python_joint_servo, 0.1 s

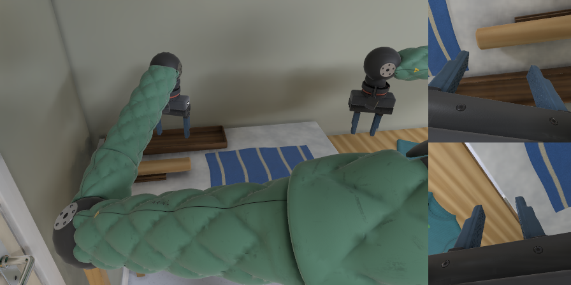R joints 73 43 -86 116 -105 89 -81, 666 -116 179, 0 0 -100, 45 89 0, 42. L joints 45 47 -39 90 60 -103 -1, 828 437 165, -1 0 -100, 46 89 -1, 80. Torso joints 846. Base. Camera -28 496 714, 80 -18 -57, -23 -97 -2
right.servo_j([1.272, 0.748, -1.498, 2.025, -1.832, 1.549, -1.406])
right.gripper.move(0.042)
left.servo_j([0.787, 0.821, -0.675, 1.575, 1.054, -1.802, -0.020])
left.gripper.move(0.080)
torso.move(0.846)
base.move(0.000, 0.000, 0.000)

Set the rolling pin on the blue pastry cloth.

right.servo_j([1.209, 0.691, -1.501, 2.060, -1.897, 1.559, -1.012])
right.gripper.move(0.028)
left.servo_j([0.787, 0.857, -0.705, 1.545, 1.073, -1.744, -0.314])
base.move(0.000, 0.000, 0.001)
